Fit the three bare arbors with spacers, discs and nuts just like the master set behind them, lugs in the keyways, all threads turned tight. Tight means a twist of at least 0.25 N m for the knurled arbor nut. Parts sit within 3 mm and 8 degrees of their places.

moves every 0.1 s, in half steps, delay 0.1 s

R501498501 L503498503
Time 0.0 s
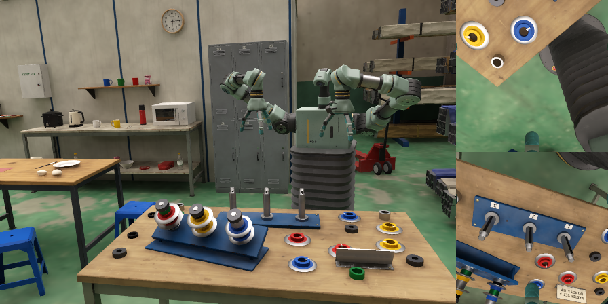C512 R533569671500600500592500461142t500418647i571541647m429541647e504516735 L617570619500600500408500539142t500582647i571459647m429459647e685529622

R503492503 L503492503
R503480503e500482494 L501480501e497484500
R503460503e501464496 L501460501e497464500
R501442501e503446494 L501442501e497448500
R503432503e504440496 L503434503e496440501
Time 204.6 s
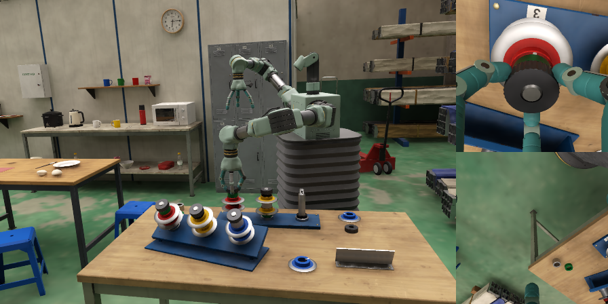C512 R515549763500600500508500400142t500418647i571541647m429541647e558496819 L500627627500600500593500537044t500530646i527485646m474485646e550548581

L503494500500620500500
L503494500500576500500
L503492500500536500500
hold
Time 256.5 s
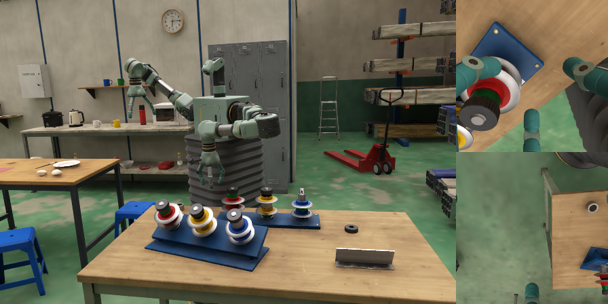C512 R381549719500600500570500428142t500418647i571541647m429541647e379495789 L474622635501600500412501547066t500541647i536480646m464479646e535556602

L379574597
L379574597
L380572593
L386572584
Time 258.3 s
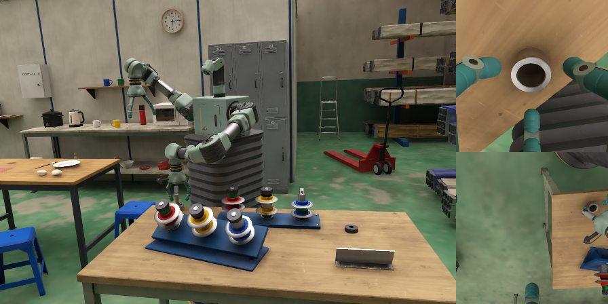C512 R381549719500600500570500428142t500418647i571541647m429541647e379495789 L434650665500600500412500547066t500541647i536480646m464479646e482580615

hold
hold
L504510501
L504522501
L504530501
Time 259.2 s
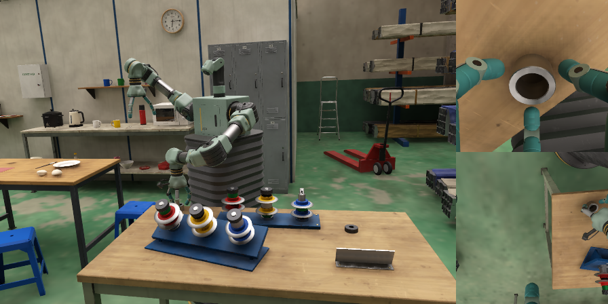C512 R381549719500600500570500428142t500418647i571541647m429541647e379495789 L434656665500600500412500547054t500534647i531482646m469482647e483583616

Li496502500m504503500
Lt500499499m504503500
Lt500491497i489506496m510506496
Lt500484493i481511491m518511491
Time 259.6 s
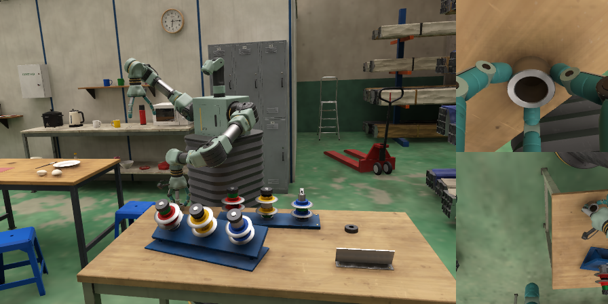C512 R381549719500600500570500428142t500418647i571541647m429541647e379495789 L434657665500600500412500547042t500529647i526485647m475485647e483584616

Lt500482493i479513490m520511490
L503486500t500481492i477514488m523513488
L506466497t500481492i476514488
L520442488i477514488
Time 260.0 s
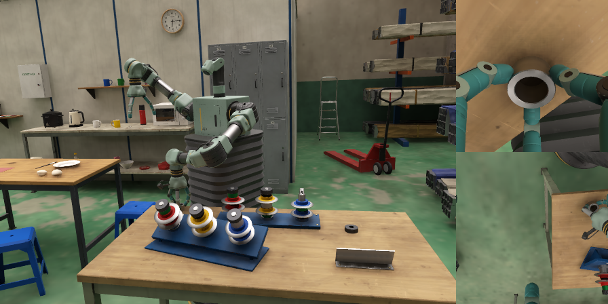C512 R381549719500600500570500428142t500418647i571541647m429541647e379495789 L434657665500600500412500547039t500527646i524486646m476486646e483584616

L541424475
L568412455
L594410437
L610410423
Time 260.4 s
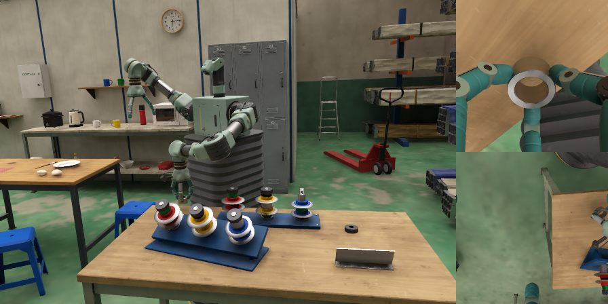C512 R381549719500600500570500428142t500418647i571541647m429541647e379495789 L441645660500600500412500547039t500527646i524486646m476486646e488576612

L617412416
L617412413
L617412413
L617412413
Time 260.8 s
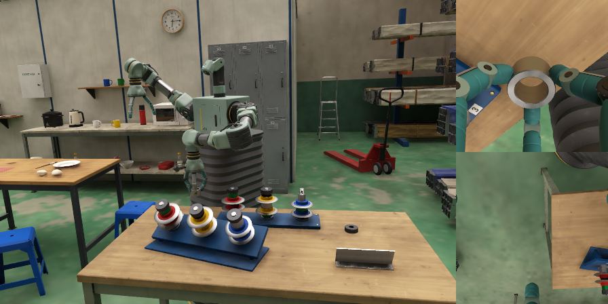C512 R381549719500600500570500428142t500418647i571541647m429541647e379495789 L460631646500600500412500547039t500527646i524486646m476486646e511564603

L619412414i478514489m522512489
L623420416
L630436417
L640456424
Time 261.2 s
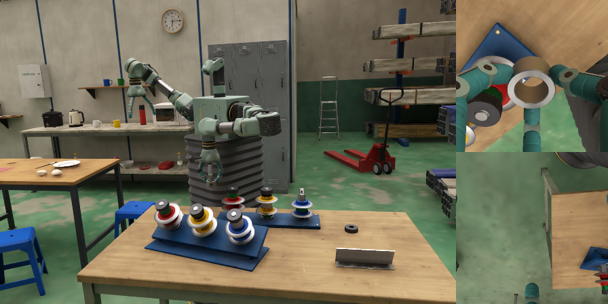C512 R381549719500600500570500428142t500418647i571541647m429541647e379495789 L479617631500600500412500547039t500527646i524486646m476486646e540553602

L649472432
L657484446
L662488459
L666492471
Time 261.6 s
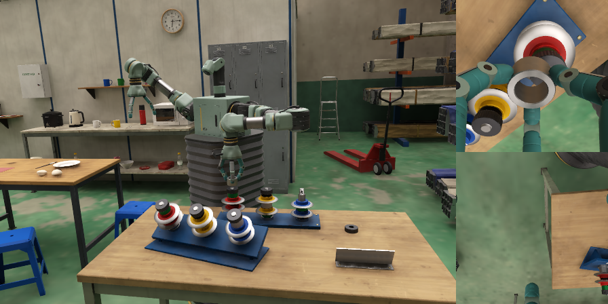C512 R381548718500600500570500428142t500418647i571541647m429541647e379495789 L504613620499600500412499547039t500527646i524486646m476486646e571551614

L667490483
L668492490e623524643
L668490493e606518646
L668490493t500482493i479515489m523511489e586512644
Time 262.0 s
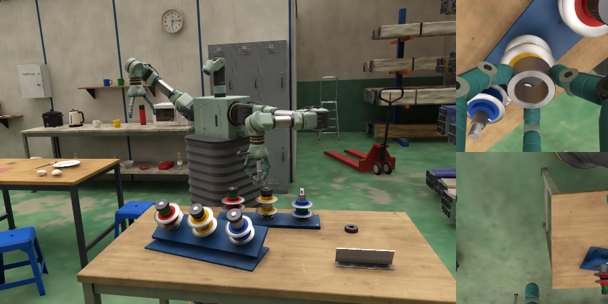C512 R382548718500600500570500428142t500418647i571541647m429541647e379495789 L532612616499600500412499547039t500527646i524486646m476486646e596555636

L668490493
L660492493
L647496492
L621506492
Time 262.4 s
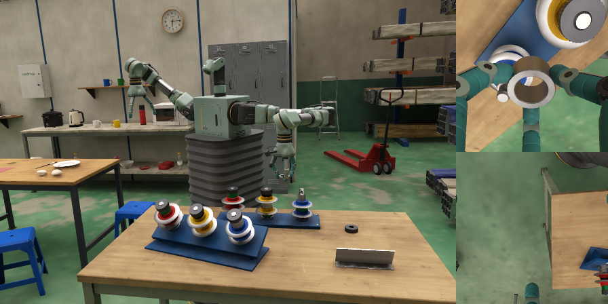C512 R382548718500600500570500428142t500418647i571541647m429541647e378495789 L559611614499600500412499547039t500527646i525486646m477486646e609555660

L590524493t500483493i479513489m521512489e515498551
L557538496e508514530
L530544498
L511542500
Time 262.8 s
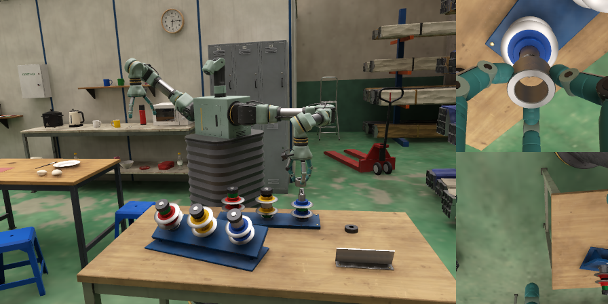C512 R382549718500600500570500428142t500418647i571541647m429541647e379495788 L573616613500600500412499547039t500527646i525486646m477486646e613554671

L503540503
L501532504
hold
hold
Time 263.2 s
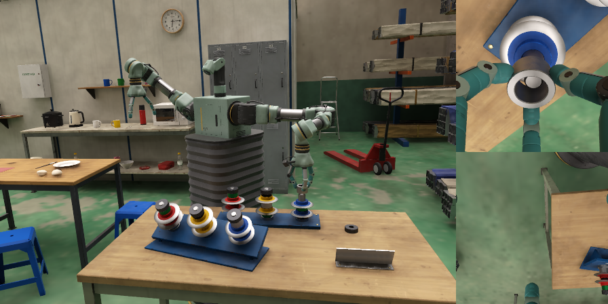C512 R381548718500600500570500428142t500418647i571541647m429541647e379495789 L574623612500600500412500547039t500527646i525486646m477486646e613557671

L500498503
Li478513489
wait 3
L499494504
L497494506
hold
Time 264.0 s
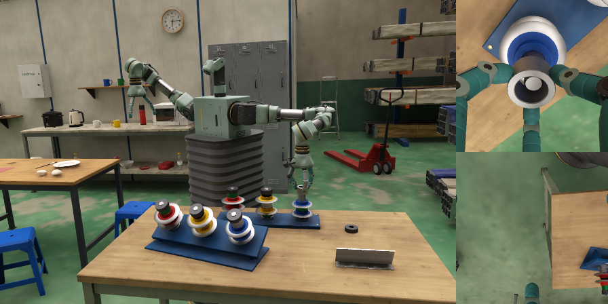C512 R382548718500600500570500428142t500418647i571541647m429541647e379495789 L574623612500600500412500547039t500527646i525486646m477486646e613557671

hold
hold
L499504504
L499510504
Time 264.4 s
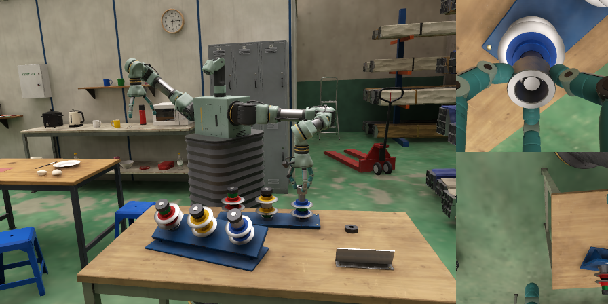C512 R382548718500600500570500428142t500418647i571541647m429541647e379495789 L574623613500600500412500547039t500527646i525486646m477486646e613557671

L499518504
L500522503e499520499
L500528503e499522499
L500532503t500487495i483510492m516509493
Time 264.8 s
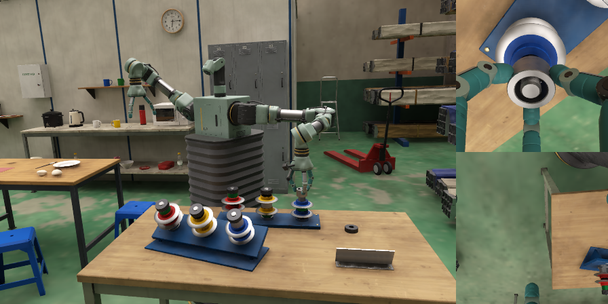C512 R381549718500600500570500428142t500418647i571541647m429541647e379495789 L574627613500600500412500547039t500527646i525486646m477486646e613559671

L500524503t500495499i494504498m506503498
L500514503t500501500i501500500m499500500
Lt500502500i502499500m498499500
Lt500503500i502499500m498499500
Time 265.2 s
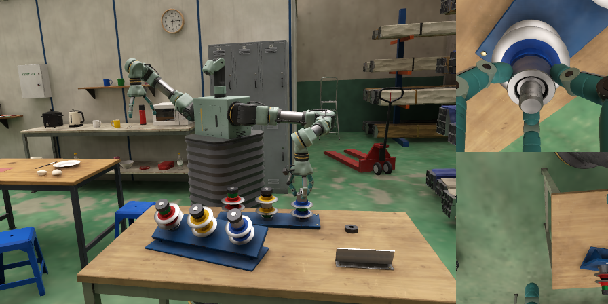C512 R382548718500600500570500428142t500418647i571541647m429541647e379496789 L574631613500600500412500547042t500528647i526485646m475485646e612561671

Lt500504500i503498500m497498500
Lt500511500i510494500m490495500
Li508495500m491495500
hold
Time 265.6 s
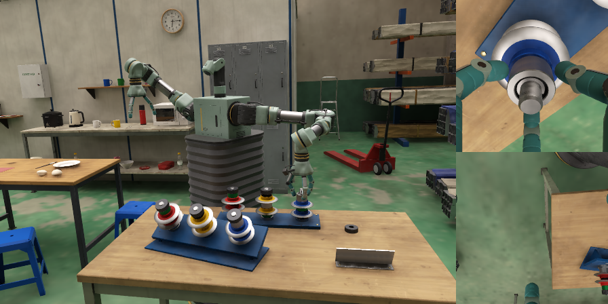C512 R381548718500600500570500428142t500418647i571541647m429541647e379496788 L574631613500600500412500547056t500536647i532482647m470482646e612561671

hold
L500472503500490500500t500501500
L501444501500476500500
L506420500500454500500e503486506
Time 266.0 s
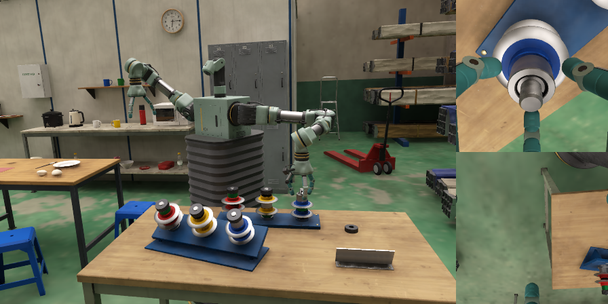C512 R382548718500600500570500428142t500418647i571541647m429541647e379496788 L574629613500600500411500545065t500541647i535480647m465480646e612561671

L513414496500434500500
L534432485500422500500
L556460471500416500500
L585496455500416500500e499512496
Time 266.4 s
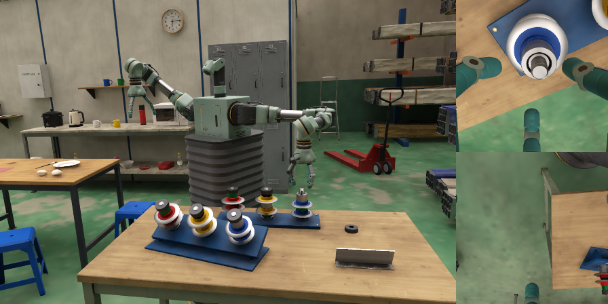C512 R381548719500600500570500428142t500418647i571541647m429541647e379495788 L577617611500600500401500510065t500541647i535480647m465480646e613559672

L608528443500416500500e494528486
L618562438500416500500e490546476
L618588438499416499500e485554469
L613604440499416499500e479562461
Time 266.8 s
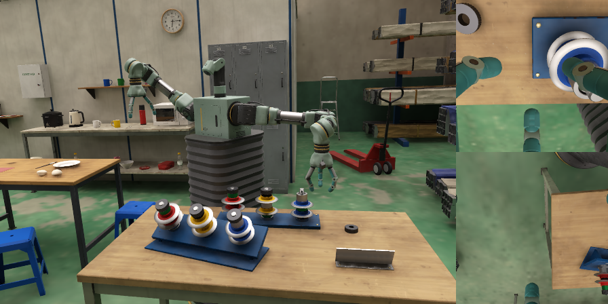C512 R381549718500600500570500428142t500418647i571541647m429541647e379496789 L594623602499600501407499462065t500541647i535480647m465480646e612562670

L608612443500416497500e471570450
L601612447500418497500
L588606452500422497500
L567590465497442497500
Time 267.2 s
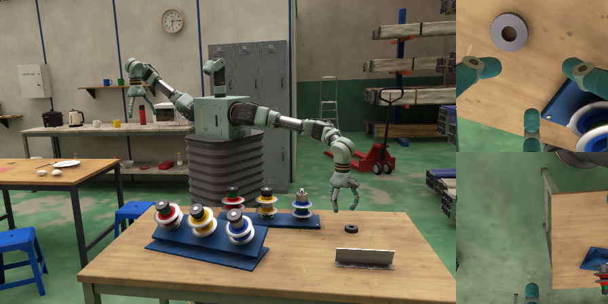C512 R382548718500600500570500428142t500418647i571541647m429541647e379496789 L612641592499600501436500424065t500541647i535480647m465480646e608573662

L545572477497466497500
L524544490497484497500
hold
hold
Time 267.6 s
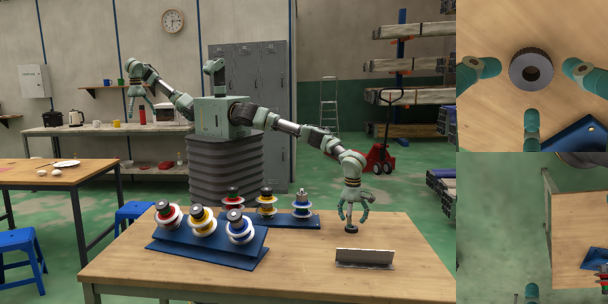C512 R382548718500600500570500428142t500418647i571541647m429541647e379496789 L619653588500600500453500412065t500541647i535480647m465480646e603579655

hold
L500498503
hold
hold
L500510503
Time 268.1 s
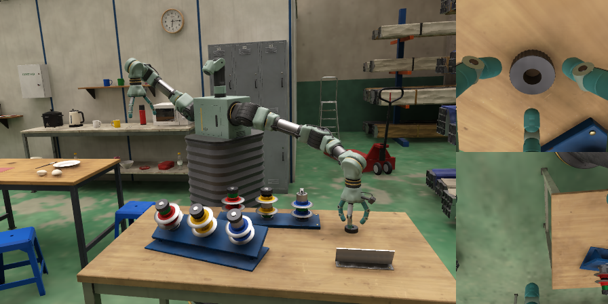C512 R382548718500600500570500428142t500418647i571541647m429541647e379496789 L619653587500600500453500412065t500541647i535480647m465480646e602580654

L500522503
L500532503
L500532503t500496500i496502500m503502500e487526490
L500524503t500488500i490506500m510506500
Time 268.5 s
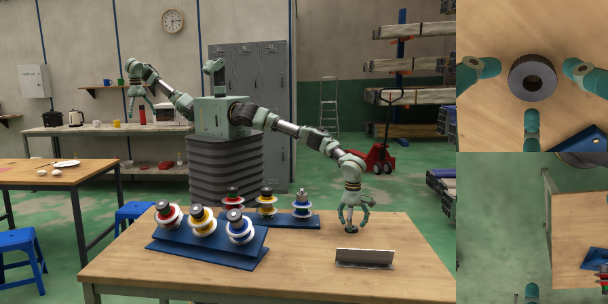C512 R382548718500600500570500428142t500418647i571541647m429541647e379496789 L619657587500600500453500412065t500541647i535480647m465480646e602581654

L500516503t500488500i490506500
Lt500497499i496502499m504503499
Lt500489496i486508495m515509495
Lt500479491i474515487m527516487
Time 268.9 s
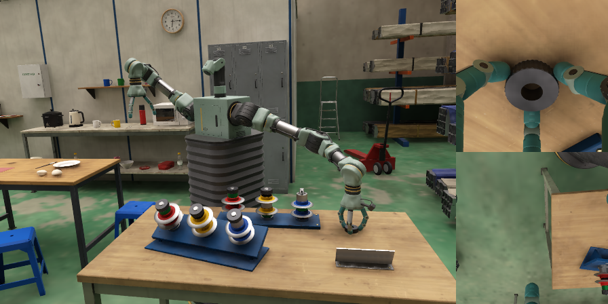C512 R381548718500600500570500428142t500418647i571541647m429541647e379496789 L619660587500600500453500412049t500532647i528484646m471483646e600584653

Lt500473488i468518482m533519481
hold
hold
L499480504500496500500i468517482
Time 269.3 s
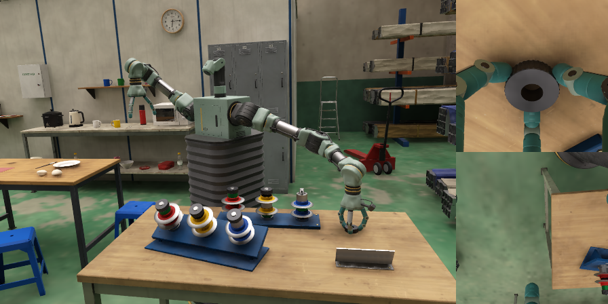C512 R382548718500600500570500428142t500418647i571541647m429541647e379496789 L619661587500600500453500412045t500530645i527486646m473484646e600584653

L497464506500486500500
L490444507500458500500
L483434512500430500500e517484522
L471424519500406500500e519488532
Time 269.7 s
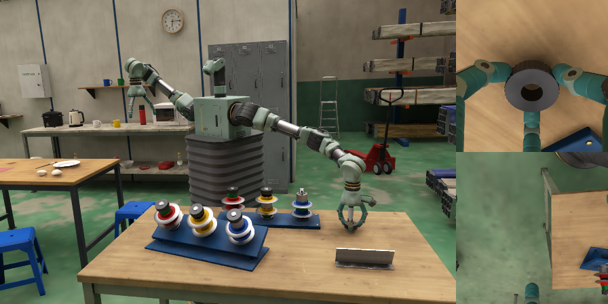C512 R382548718500600500570500428142t500418647i571541647m429541647e379496789 L619655588500600500465500406045t500530645i527486646m473484646e602582655

L458420526500394500500e522484538
L448418531500390500500e525470541
L443418534500388500500e525466538
L440420537500388500500e523464536
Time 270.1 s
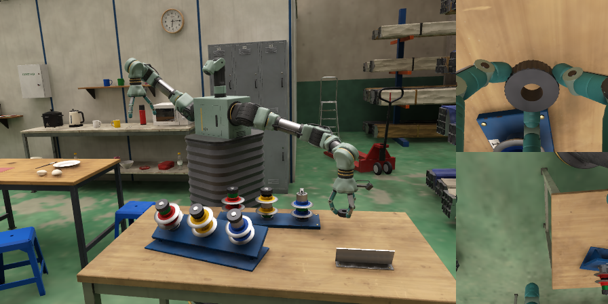C512 R382548718500600500570500428142t500418647i571541647m429541647e379496789 L612643592500600500523500403045t500530645i527486646m473484646e605580661

L437420537500386500500e519468529
L437420537500388500500e516468527
L438418538501388501500e513470521
L437420539500388503500e512470517
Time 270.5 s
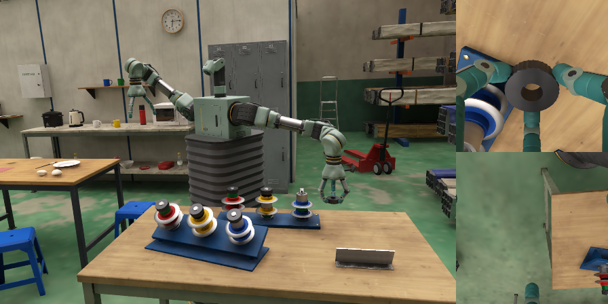C512 R382548718500600500570500428142t500418647i571541647m429541647e379496789 L602630597501600500577499436045t500530645i527486646m473484646e609574667

L434422539500386503500i468516482m532519481e510468513
L431426540500386500500e509474511
L430430541500386500500e506476506
L433436541500388500500e504478501
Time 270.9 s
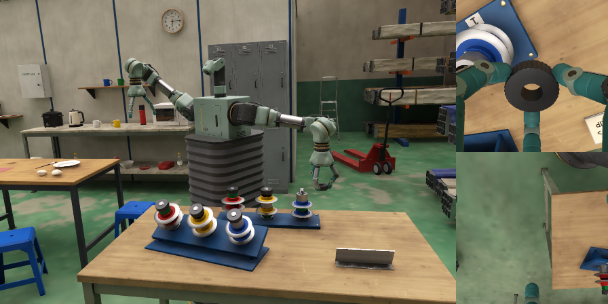C512 R382548718500600500570500428142t500418647i571541647m429541647e379495789 L591618603500600500600500495045t500530645i527485646m473484646e611569670

L434440539501388501500e504474499
L443448536501388501500e501476493
L448456531501394501500e501480493
L457472528500418500500e500492494
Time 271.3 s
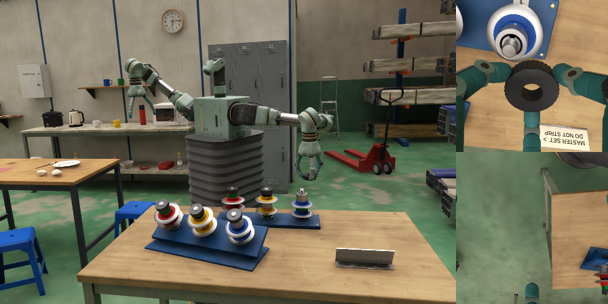C512 R381548718500600500570500428142t500418647i571541647m429541647e379496789 L580609609500600500583500555045t500530645i527485646m473484646e612566670

L464484523499446501500
L475492517499472501500
hold
hold
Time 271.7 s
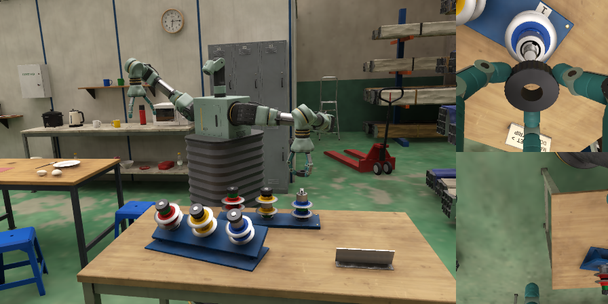C512 R382549718500600500570500428142t500418647i571541647m429541647e379495788 L575607612500600500562500578045t500530645i527485646m473484646e612565670

hold
hold
L497516503501484501500i467515482m532520481
L496538504500468500500
L497560503500456500500
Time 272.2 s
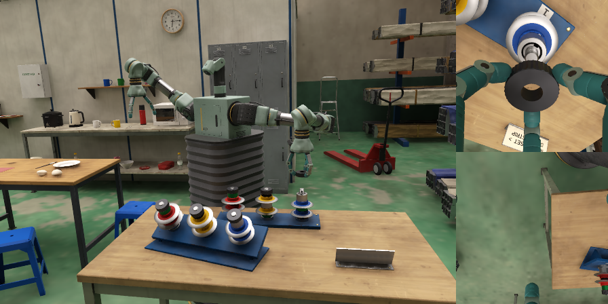C512 R382548718500600500570500428142t500418647i571541647m429541647e379495789 L574608613500600500559500581045t500530645i526485646m473484646e611566670

L499566504500452500500
L500558503500452500500
L500544503500452500500
L500528503500454500500
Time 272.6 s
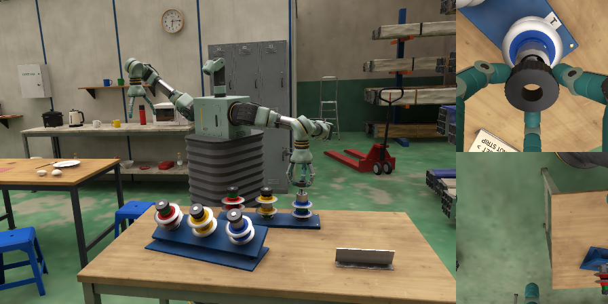C512 R382548718500600500570500428142t500418647i571541647m429541647e379495789 L574619613500600500535500594045t500530645i526485646m473485646e610574671

L500522503500456500500e492534503
L499522504500470500500e492532503
L500526503499490499500
L500520503500528500500
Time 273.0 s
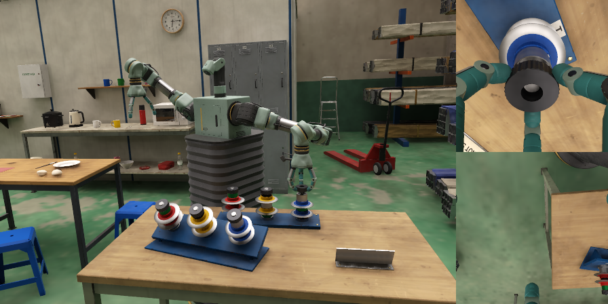C512 R381549718500600500570500428142t500418647i571541647m429541647e379495789 L574624613500600500513500599045t500530645i526485646m473485646e609579672

L500510503500566500500
L500502503500600500500t500475489i469517482m533518481
L501502501500622500500e513458501
L501502501500634500500
